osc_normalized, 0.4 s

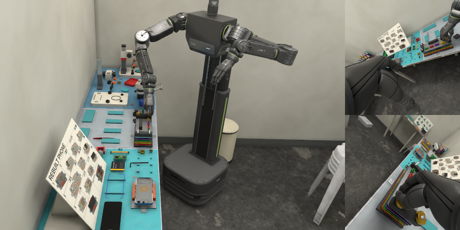R 539 -16 101, -1 0 -100, 68 73 0, 0, tips 22 43 98, 19 48 104, 6 53 105, -9 36 47, -18 35 43. L 387 324 387, 0 0 -100, -97 26 0, 81, tips 13 10 103, 18 -89 104, 3 -90 105, -11 -90 102, -24 -88 86. Base. Camera 1742 1115 1016, -68 -55 -48, -66 75 7

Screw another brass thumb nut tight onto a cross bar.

[0.008, -0.001, -0.003, 0.004, -0.001, -0.022, 0.33, -0.018, -0.216, 0.056, 0.014, 0.158, 0.038, 0.010, 0.146, 0.036, 0.002, -0.006, 0.027, 0.001, -0.009, 0.030, 0.000, 0.000, 0.000, 0.000, 0.000, 0.000, -1.00, 0.000, 0.000, 0.000, 0.000, 0.000, 0.000, 0.000, 0.000, 0.000, 0.000, 0.000, 0.000, 0.000, 0.000, 0.000, 0.000, 0.000, 0.000]
